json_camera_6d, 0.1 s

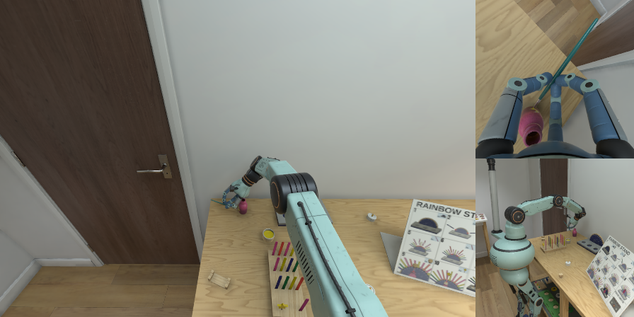R -52 220 910, -61 74 28, -29 -55 78, 4, tips 0 -12 147, 7 6 145, -6 6 145. Base. Head -15 35. Camera 787, 0 -82 -57
{"arm": {"position": [-0.052, 0.220, 0.910], "rotation": [-0.734, -0.397, -0.552, -0.294, -0.546, 0.784], "gripper": 0.004, "thumb": [0.000, -0.012, 0.147], "index": [0.007, 0.006, 0.145], "middle": [-0.006, 0.006, 0.145]}, "base": [0.000, 0.000, 0.000], "head": [-0.270, 0.608]}

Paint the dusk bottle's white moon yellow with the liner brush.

{"arm": {"position": [-0.053, 0.218, 0.911], "rotation": [-0.733, -0.397, -0.552, -0.294, -0.546, 0.784], "gripper": 0.000, "thumb": [0.000, -0.004, 0.143], "index": [0.001, 0.001, 0.141], "middle": [-0.001, 0.001, 0.141]}, "base": [0.000, 0.000, 0.000], "head": [-0.270, 0.608]}
